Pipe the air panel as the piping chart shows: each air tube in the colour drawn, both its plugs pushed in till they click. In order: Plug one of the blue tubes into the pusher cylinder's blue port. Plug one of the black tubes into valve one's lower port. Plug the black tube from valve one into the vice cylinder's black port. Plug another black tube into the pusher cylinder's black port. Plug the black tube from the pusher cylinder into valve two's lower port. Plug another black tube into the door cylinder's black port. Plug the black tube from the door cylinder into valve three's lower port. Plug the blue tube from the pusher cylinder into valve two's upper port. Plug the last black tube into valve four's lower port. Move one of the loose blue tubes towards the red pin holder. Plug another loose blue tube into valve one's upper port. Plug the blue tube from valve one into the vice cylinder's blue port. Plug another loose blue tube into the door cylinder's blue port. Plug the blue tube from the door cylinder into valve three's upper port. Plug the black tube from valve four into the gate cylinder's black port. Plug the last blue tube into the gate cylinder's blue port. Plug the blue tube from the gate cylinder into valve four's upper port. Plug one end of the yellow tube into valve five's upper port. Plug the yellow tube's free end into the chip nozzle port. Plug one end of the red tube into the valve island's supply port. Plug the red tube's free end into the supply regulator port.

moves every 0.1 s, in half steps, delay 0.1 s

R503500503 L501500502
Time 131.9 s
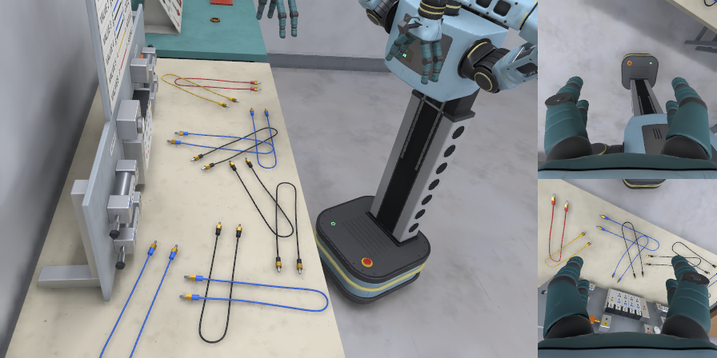C540 R517615553500600500549500413112t519434631i519566631m481566631r481434631e560577615 L606618514500600500450500587112t519566631i519434631m481434631r481566631e668578471

hold
hold
R501498502
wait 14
Rt500501500i500499500m500499500r500501500 Lt500499500i500501500m500501500r500499500
Rt500512500i500488500m500488500r500512500 L500506497t500488500i500512500m500512500r500488500
L497516490t500488500r500488500
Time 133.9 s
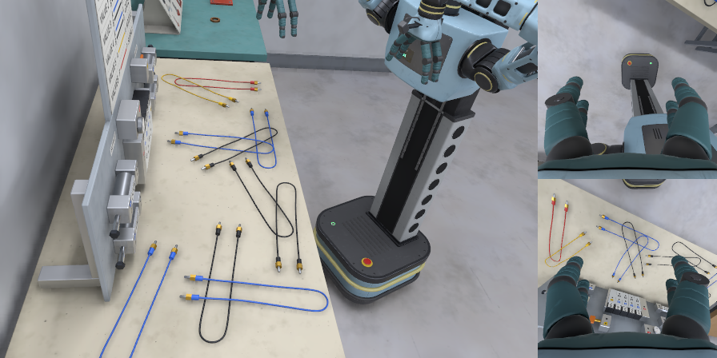C540 R517615553500600500549500413112t519435631i519565631m481565631r481435631e560577614 L606618514500600500450500587112t519565631i519435631m481435631r481565631e668578471

Rt500511499i500489499m500489499r500511499 L490534478t500489500i500511500m500511500r500489500
Rt500511499i500490499m500490499r500510499 L481550464t500489500i500511500m500511500r500489500
Rt500512496i500489498m500489498r500511498 L473570450t500489497i500511499m500511499r500489499
Rt500513489i500488492m500488492r500512492 L468584441t500489492i500511495m500511495r500489495
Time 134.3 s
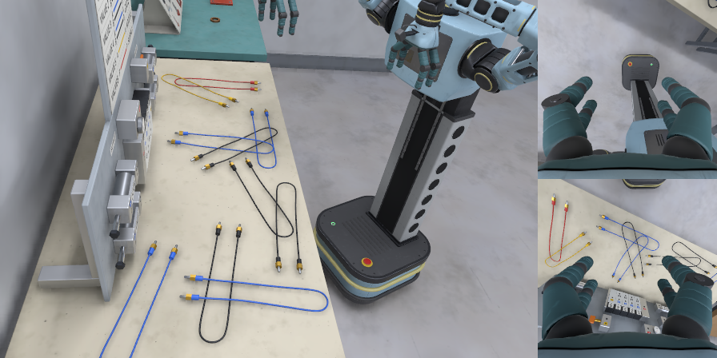C540 R517615553500600500549500413082t519452631i519550631m481550631r481450631e560577614 L604625509500600501450500587083t519549631i519450632m481450632r481550631e667582468

Rt500517483i500485486m500485486r500515486 L467594434498500501500t500485484i500512488m500512488r500488488e496540475
Rt500514485i500484483m500484483r500516483 L471600431t500485484i500516483m500516483r500484483e497540477
Rt500510489i500487486m500487486r500513486 L476602429t500488488i500514485m500514485r500486485e501542479
Rt500503496i500494493m500494493r500506493 L481600431t500496495i500510489m500510489r500490489e501544479
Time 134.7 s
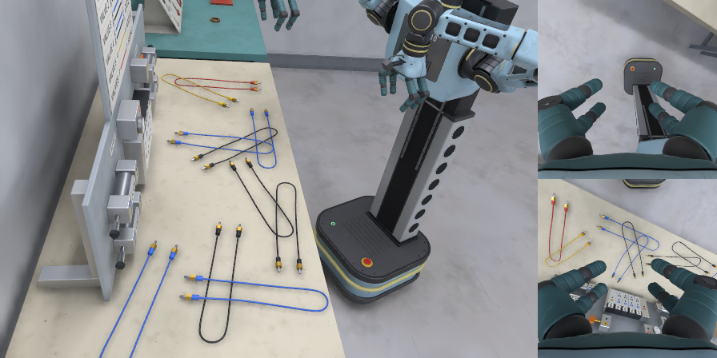C540 R517615553500600500549500413044t519471613i519532617m481532617r481468617e560577615 L598641497501600501450500587047t519530615i519467619m481467619r481533619e667589464

Rt500501498i500497496m500497496r500503496 L486590437t500498497i500503495m500503495r500497495e503540482
Rt500502499i500498499m500498499r500502499 L492578448i500502497m500502497r500498497
Rt500507497i500490496m500490496r500510496 L496558463t500497499i500503499m500503499r500497499
Rt500502499i500496499m500496499r500504499 L498538476t500492496i500511495m500511495r500489495
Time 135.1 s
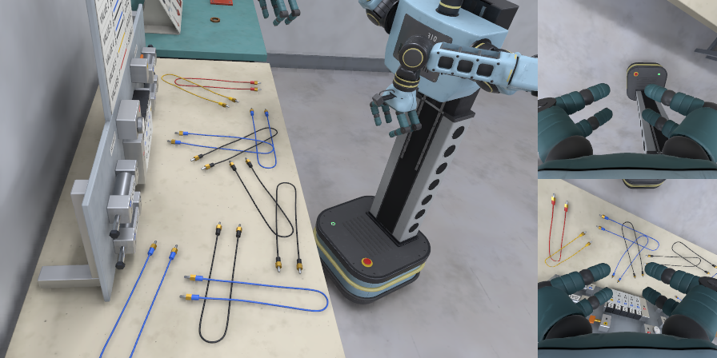C540 R517615553500600500549500413035t519475610i519526611m481526611r481474611e560577614 L596657487501600501450500587037t519526611i519473611m481473611r481527611e667596461

Rt500498501i500501500m500501500r500499500 L500518487t500500499i500500499m500500499r500500499
Lt500503501
Ri500503500m500503500r500497500
Ri500502500m500502500r500498500 L501500502
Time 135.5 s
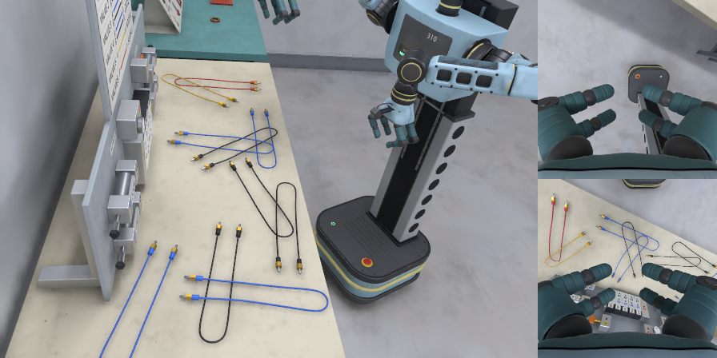C540 R517614553500600500549500413034t519475610i519525611m481525611r481475611e560577614 L595660484500600500450500587034t519525610i519476610m481476610r481524610e668597461

hold
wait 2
R504500505 L501498504
hold
R504498505
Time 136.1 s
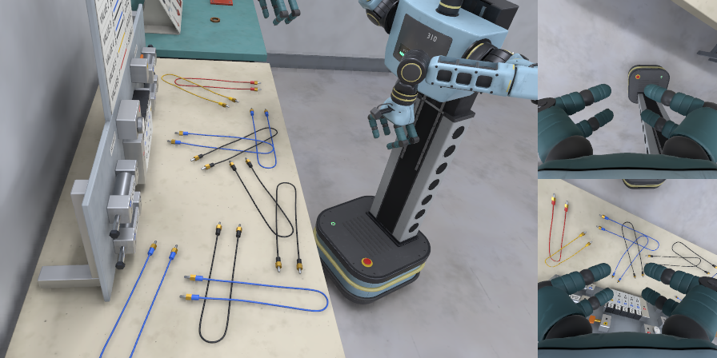C540 R518615553500600500549500413035t519474610i519526610m481526610r481474610e560577615 L595660484500600500450500587036t519526611i519474610m481474610r481526610e668597461

L503498503
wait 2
R503500503
R504500502
R506504495495496497500
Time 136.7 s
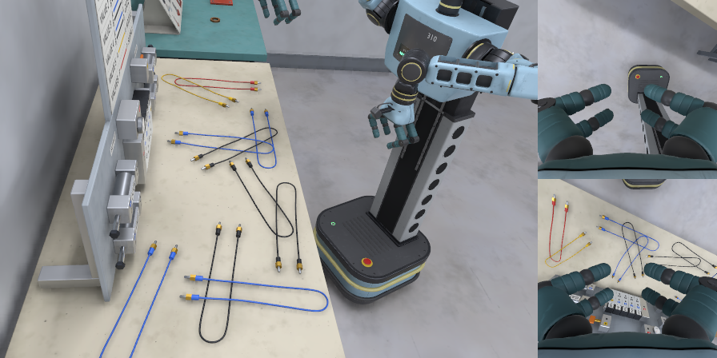C540 R518615553500600500549500413035t519474610i519526610m481526610r481474610e560577615 L595660484500600500450500587036t519526611i519474610m481474610r481526610e668597461

R515510480484488490500
R527518463472480481500e486512511
R540520445459472474500e485514517
R553516429444466468500e480520523
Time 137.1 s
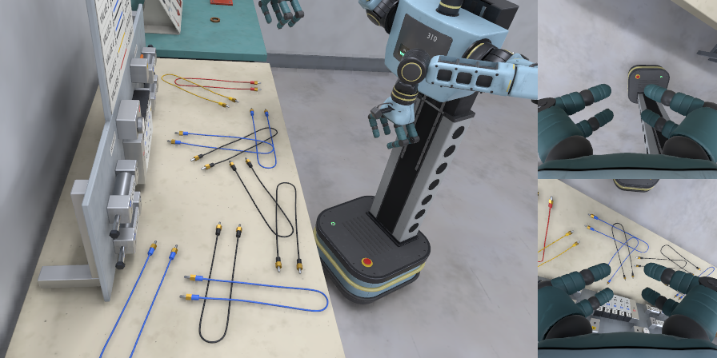C540 R522617547510599488557484419036t519474610i519526610m481526610r481474610e558578617 L595660484500600500450500587036t519526611i519474610m481474610r481526610e668597460

R568504415427464464500e475528533
R577484407412464458500e470536539
R579454406398472453500e468542546
R568420412389484451500e467548552
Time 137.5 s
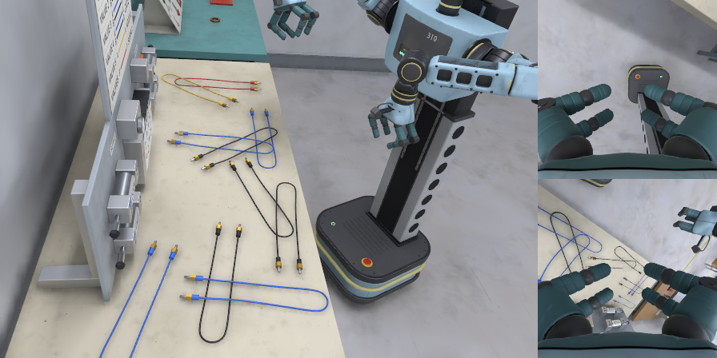C540 R535615531538578450562439451036t519474610i519526610m481526610r481474610e554583623 L595660484500600500450500587036t519526611i519474610m481474610r481526610e668597460

R545388425380500450500e468554559
R510364446379520448500e471558567
R469356471385540449500e475562571
R428368496397560449500e481564572
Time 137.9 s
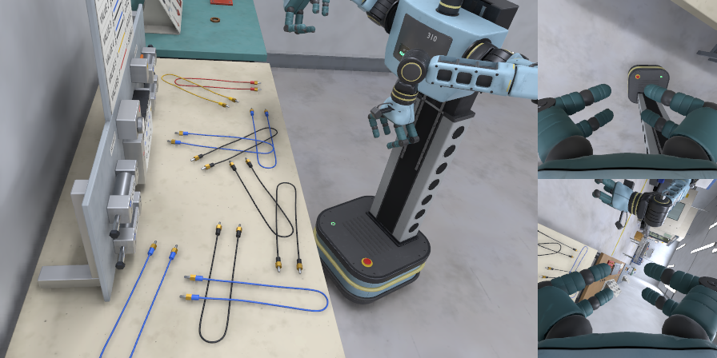C540 R539593518547516413538407503036t519474610i519526610m481526610r481474610e550592633 L595660484500600500450500587036t519526611i519474610m481474610r481526610e668597460

R394404518421578453500e488564574
R384462529454590468500e495556571
R411522520492590496500e501540556
R461568503528576534500e502520532
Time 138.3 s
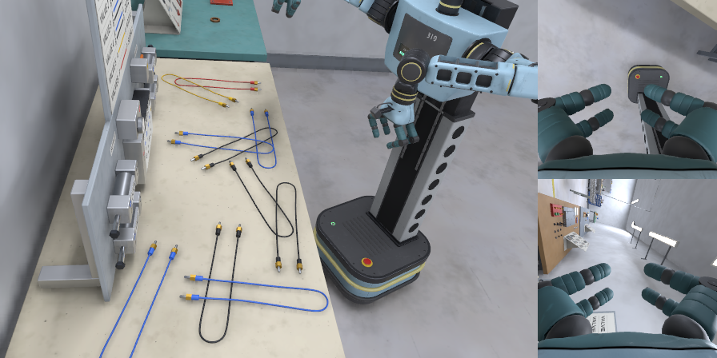C540 R520581520501478402527406522036t519474610i519526610m481526610r481474610e548600645 L595660484500600500450500587036t519526611i519474610m481474610r481526610e668597460

R510592487557556567500
R539602484577536590500e503490500
R535614505591524594500e506482501
R501642553603522581500e509488518
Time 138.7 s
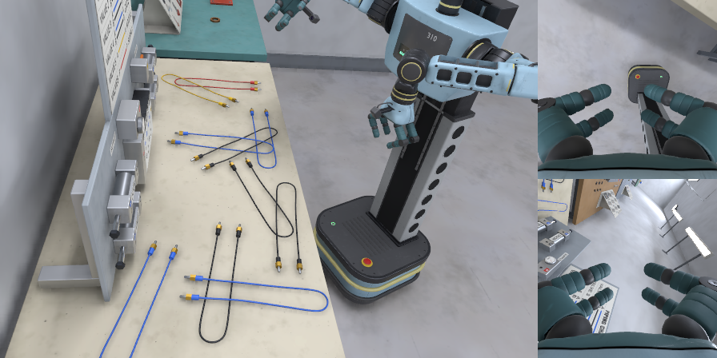C540 R522599519476510403567430476036t519474610i519526610m481526610r481474610e549601647 L595660484500600500450500587036t519526611i519474610m481474610r481526610e668597460

R449680625613528548500e513512546
R414710700613536510500e520536573
R415724752606542476500e531552593
R452716772599540457500e538556592
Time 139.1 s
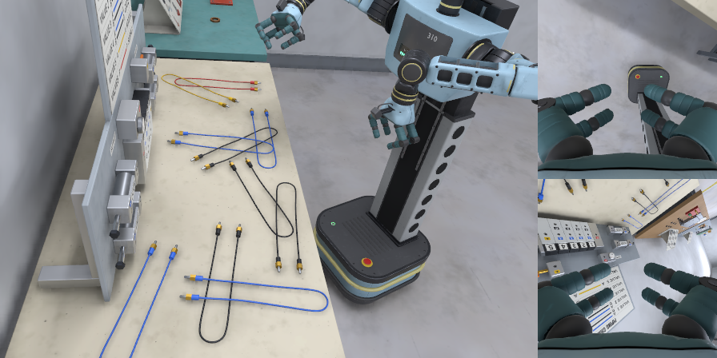C540 R510633547455559433568473432036t519474610i519526610m481526610r481474610e552605659 L595660484500600500450500587036t519526611i519474610m481474610r481526610e668597460

R498692766590532446500e544554583
R537660742580522443500
R564628710569514442500
R575598676557508447500
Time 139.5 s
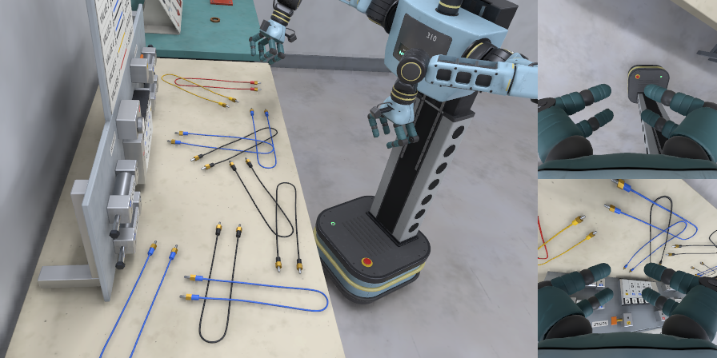C540 R513664591472593475551493414036t519474610i519526610m481526610r481474610e561615674 L595660485500600500450500587036t519526611i519474610m481474610r481526610e668597460

R575570642545504451500
R566548608533500458500
R550530575523500468500
R532516543515500480500
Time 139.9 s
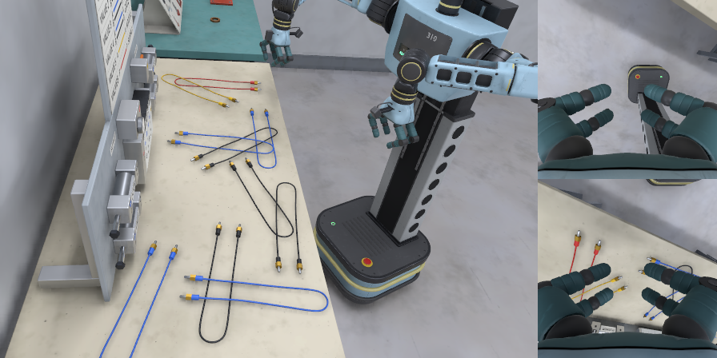C540 R525674613496600497550499413036t519474610i519526610m481526610r481474610e567619680 L595660485500600500450500587036t519526611i519474610m481474610r481526610e668597460

hold
hold
R501500502
R501498502500502500500
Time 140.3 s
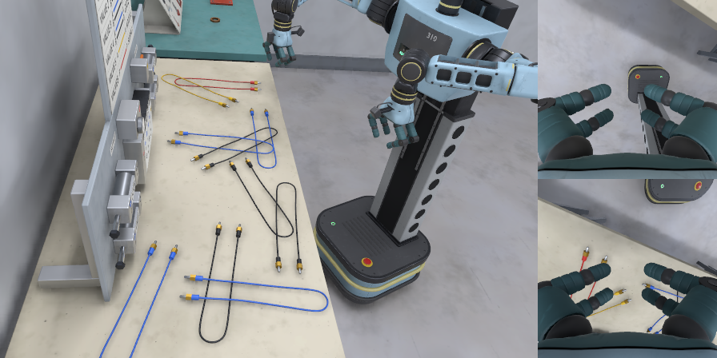C540 R527675615500600500550500413036t519474610i519526610m481526610r481474610e567619680 L595660484500600500450500587036t519526611i519474610m481474610r481526610e667597461

hold
R503498500 B501501500
B504504498
B509508495
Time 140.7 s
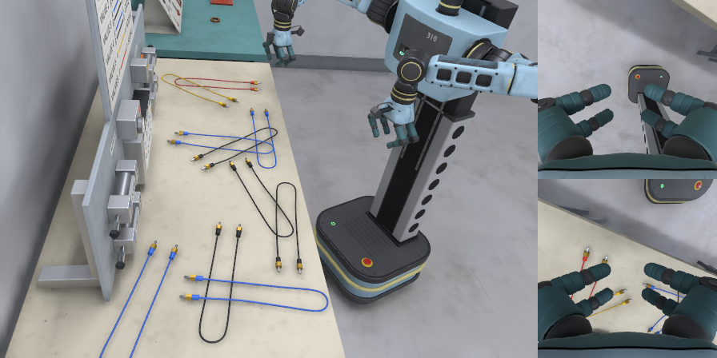C540 R527675615500600500549500413036t519474610i519526610m481526610r481474610e567619679 L595660484500600500451500587036t519526611i519474610m481474610r481526610e667597460

B516514491
B522520488
B528526484
B533530481
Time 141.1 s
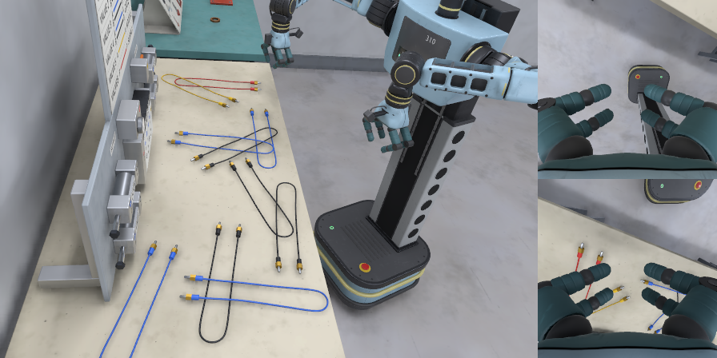C540 R524675608500600500546500411036t519474610i519526610m481526610r481474610e567619671 L588660475500600500453500588036t519526611i519474610m481474610r481526610e659597449

B538534479
B543538477
B547542474
B550545472
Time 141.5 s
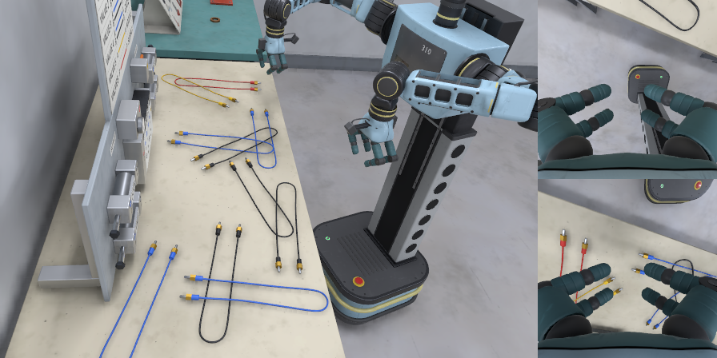C540 R518675595500600500540500408036t519474610i519526610m481526610r481474610e565619655 L573660458500600500459500591036t519526611i519474610m481474610r481526610e642597427

B552547471
B555548470
B556549469
B556549469
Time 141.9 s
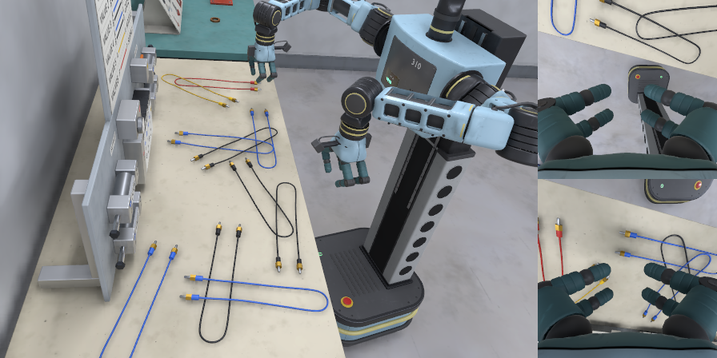C540 R509675579500600500532500405036t519474610i519526610m481526610r481474610e561619635 L552660437500600500468500595036t519526611i519474610m481474610r481526610e619597400

B555549470
B554548470
B552546471
B550544473
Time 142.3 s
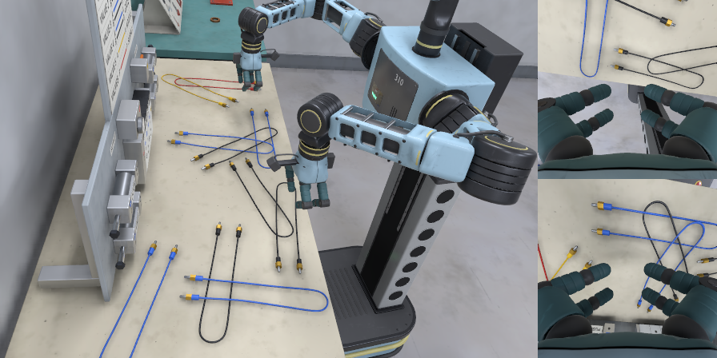C540 R499675563500600500524500403036t519474610i519526610m481526610r481474610e556619615 L530660419500600500476500597036t519526611i519474610m481474610r481526610e593597376

B547541475
B543538476
B538534479
B533530482
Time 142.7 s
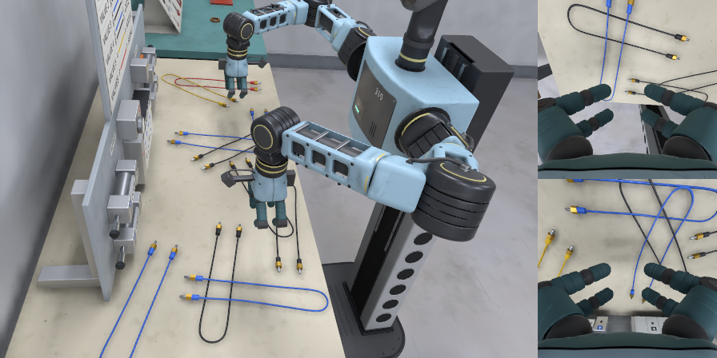C540 R490675551500600500517500401036t519474610i519526610m481526610r481474610e550619599 L510660405500600500483500598036t519526611i519474610m481474610r481526610e570597358

B527525485
B521519487
B515514491
B509509495
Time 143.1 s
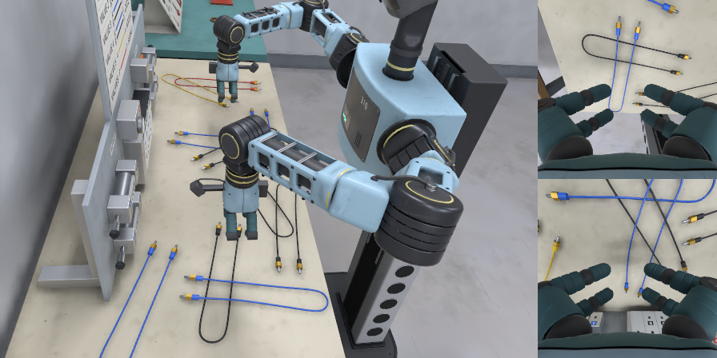C540 R485675545500600500513500401036t519474610i519526610m481526610r481474610e547619591 L500660398500600500486500599036t519526611i519474610m481474610r481526610e558597349

hold
hold
hold
hold
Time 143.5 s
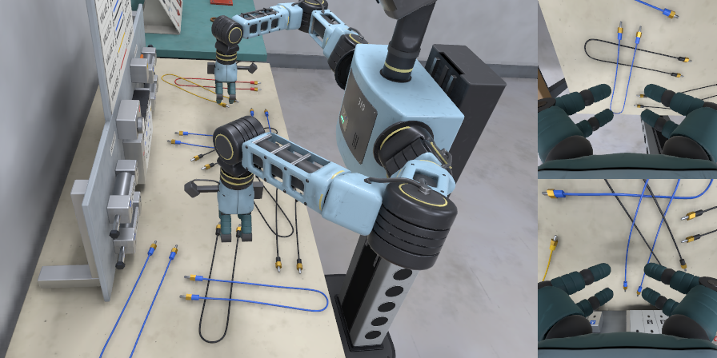C540 R485675545500600500513500401036t519474610i519526610m481526610r481474610e547619590 L499660398500600500487500599036t519526611i519474610m481474610r481526610e557597348

hold
hold
hold
hold
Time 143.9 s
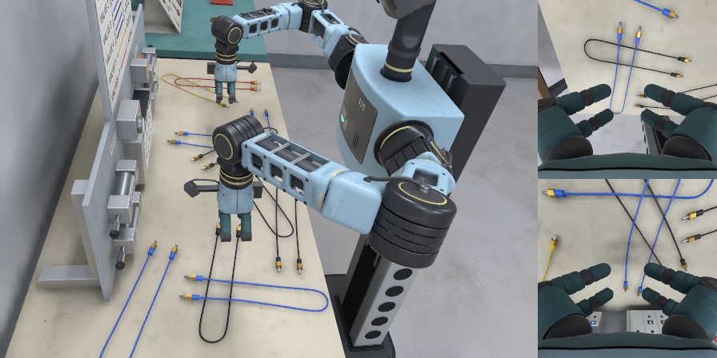C540 R484675545500600500513500401036t519474610i519526610m481526610r481474610e546619590 L499660398500600500487500599036t519526611i519474610m481474610r481526610e557597349

R493504501 L511500494
R479510499 L520500484
R456520497 L538502467
R435530496 L554502449e562548463
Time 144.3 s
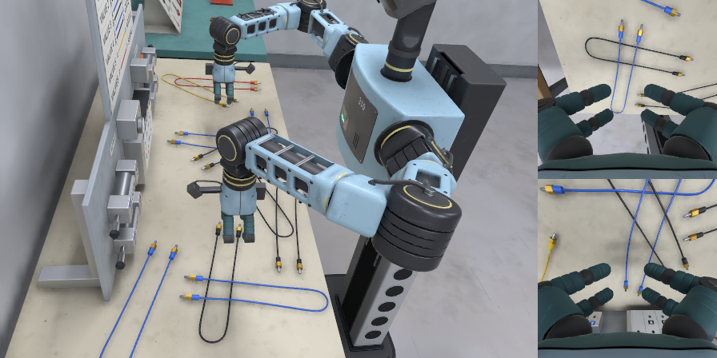C540 R481677545500600500513500401036t519474610i519526610m481526610r481474610e543618589 L501660396500600500487500599036t519526611i519474610m481474610r481526610e560599346

R414548495501502502500 L575502430
R404564495 L589504416
R424578494500502503500 L598504408
R455584498 L601504409
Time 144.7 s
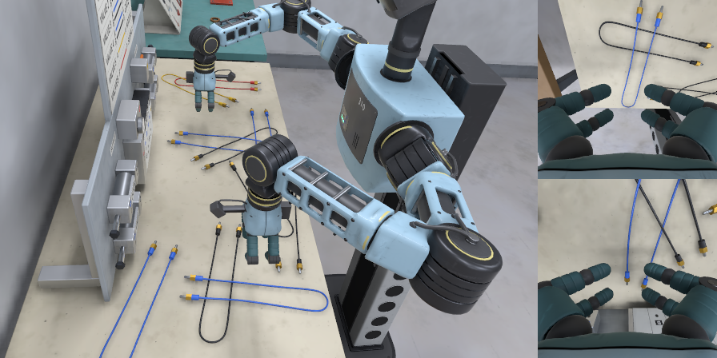C540 R466687544501600500512500401036t519474610i519526610m481526610r481474610e530618582 L515661382499600501487499599036t519526611i519474610m481474610r481526610e579613339

R482570499 L594504419
R496550501 L581502432
R500526503 L560502450e567550513
R501512502 L540502463
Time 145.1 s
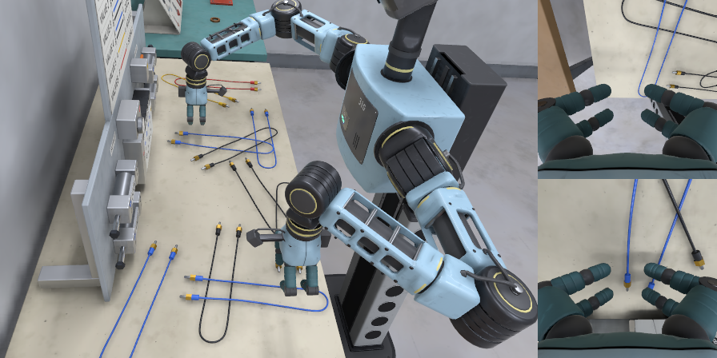C540 R463697544500600500512500401036t519474610i519526610m481526610r481474610e527621580 L529661370498600501487499599036t519526611i519474610m481474610r481526610e597630340

L522502480
hold
hold
hold
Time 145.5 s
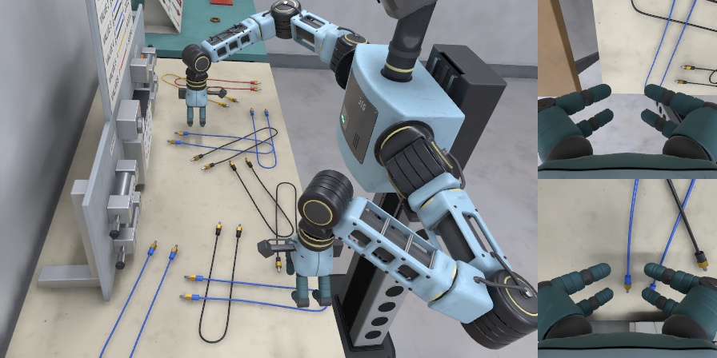C540 R463698544500600500512500401036t519474610i519526610m481526610r481474610e527621580 L532662367500600500487500599036t519526611i519474610m481474610r481526610e600631341

hold
hold
hold
R500498500
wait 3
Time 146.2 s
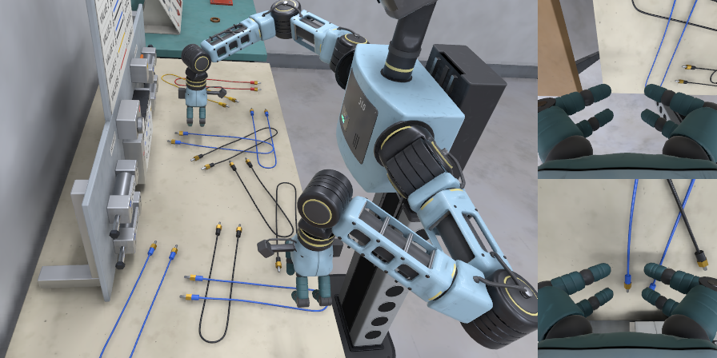C540 R463698544500600500512500401036t519474610i519526610m481526610r481474610e527621580 L532662367500600500487500599036t519526611i519474610m481474610r481526610e599631341

R502524499500502500500t500503499i500496499m500496499r500504499e491502495
R503548497500504500500e483506488
R503566497t500503499
R504564499500504500500t500506499i500495499m500495499r500506499
R503550500i500494499m500494499r500506499
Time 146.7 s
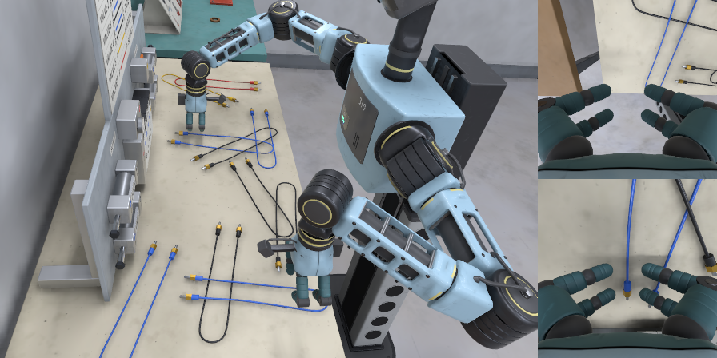C540 R463706543500600500510500401029t519477609i519523610m481523610r481477610e525622578 L532662367500600500487500599036t519526611i519474610m481474610r481526610e599631341

R503532500t500505500r500506500
R503516500t500505500i500495500m500495500r500505500
Rt500505500i500495500m500495500r500505500
Rt500505500i500495500m500495500r500505500
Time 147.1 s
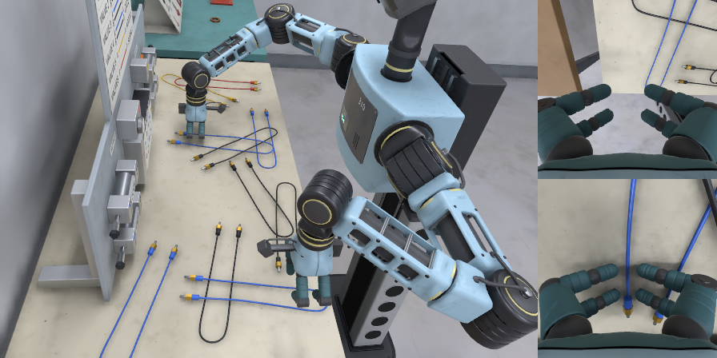C540 R463711543500600500509500400016t519485609i519516609m481516609r481484609e524624577 L532662367500600500487500599036t519526611i519474610m481474610r481526610e600631341

Rt500505500i500495500m500495500r500505500
Rt500505500i500495500m500495500r500505500
Rt500504501i500496501m500496501r500504501
Rt500504501i500496501m500496501r500504501
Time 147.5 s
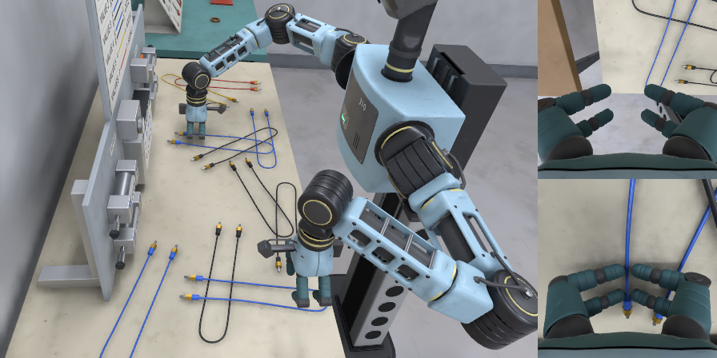C540 R463711543500600500509500400003t519491608i519510608m481510608r481490608e524624577 L532662367500600500487500599036t519526611i519474610m481474610r481526610e599631341

Rt500504501i500496501m500496501r500504501
Rt500505500i500495500m500495500r500505500
R501502502t500505500i500495500m500495500r500505500
R501494502t500506499i500494499m500499499r500501499
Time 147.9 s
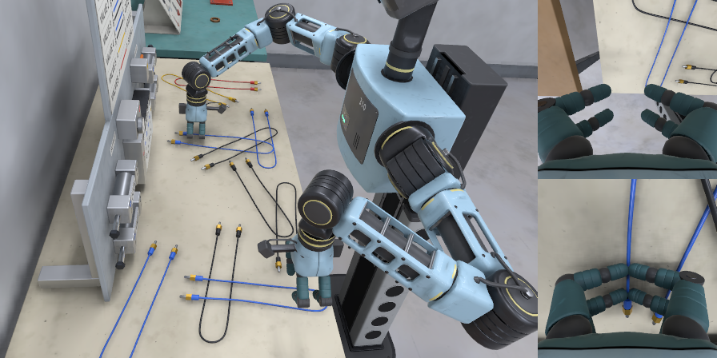C540 R463711543500600500509500400000t519494610i519508610m481508610r481493610e524624577 L532662367500600500487500599036t519526611i519474610m481474610r481526610e599631341

R501482502t500507494i500490492m500490492r500510492
R501454502t500512488i500481483m500482483r500518483
R501426504501500502500t500516482i500476473m500477475r500523475
R494410528501500504500t500515484i500477475m500478477r500521477
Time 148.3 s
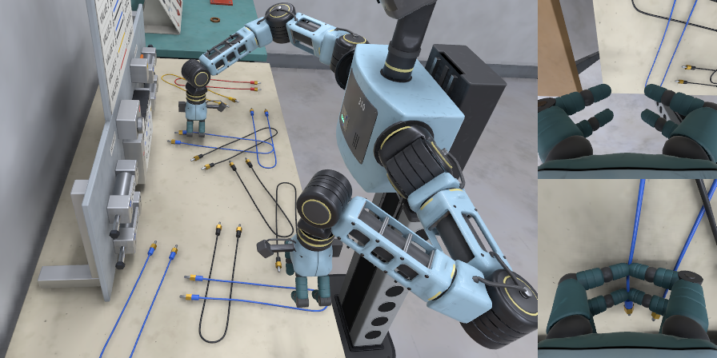C540 R463707543500600500509500400000t519496610i519507610m481506609r481495609e526622579 L532662368500600500487500599036t519526611i519474610m481474610r481526610e599631341

R485416558499498508500m500479478r500520478
R473452594499496511500i500478476
R462492612498496514500
R454522609498498514500
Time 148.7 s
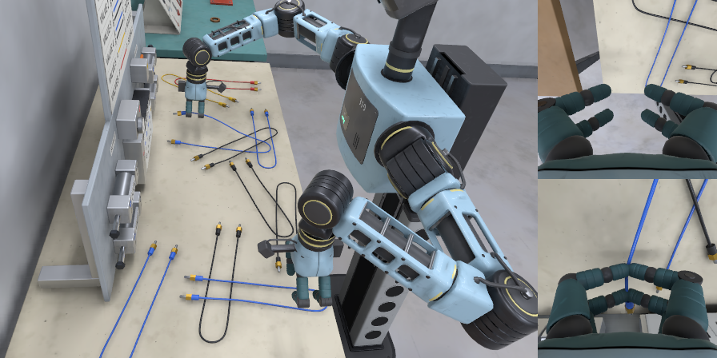C540 R460694554495600499511500401000t519496609i519507610m481505609r481496609e531620583 L532662367500600500487500599036t519526611i519474610m481474610r481526610e599631341

R449528587500498513500e488506494
R453522550e473502483
R462512520
R477506503
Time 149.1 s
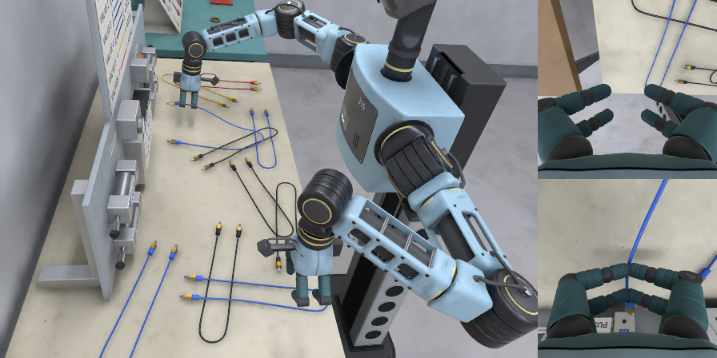C540 R451699567489599498512499401000t519496610i519507610m481505609r481496609e529621581 L532662368500600500487500599036t519526611i519474610m481474610r481526610e599631341

hold
hold
R502498499500500503500
hold
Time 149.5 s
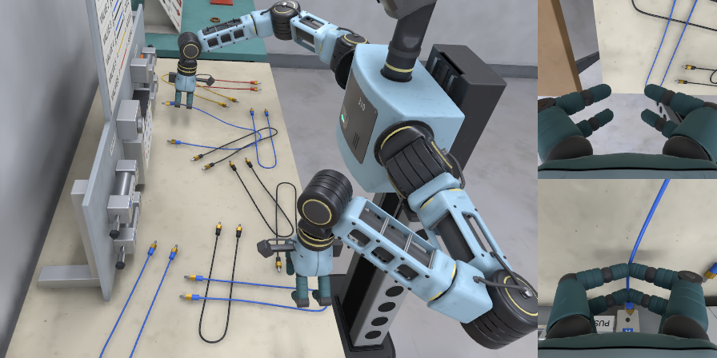C540 R449700567489599499512500401000t519496610i519507610m481505609r481496609e527622580 L532662368500600500487500599036t519526611i519474610m481474610r481526610e600631341

hold
hold
R493500503501502502500
R485502507
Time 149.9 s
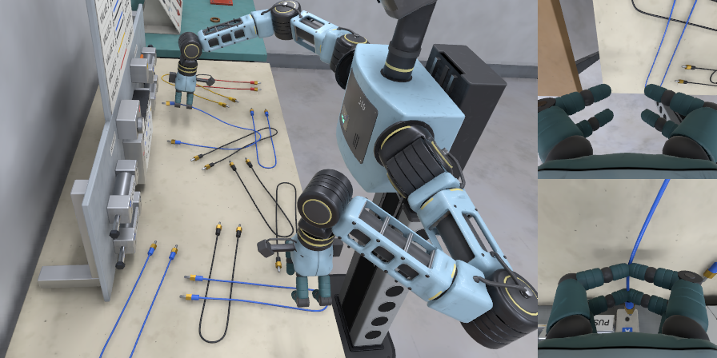C540 R449699567488599498512500401000t519496610i519507610m481505609r481496609e528622580 L532662368500600500487500599036t519526611i519474610m481474610r481526610e599631341

R479502506
R478500502
R480500498
R482498497
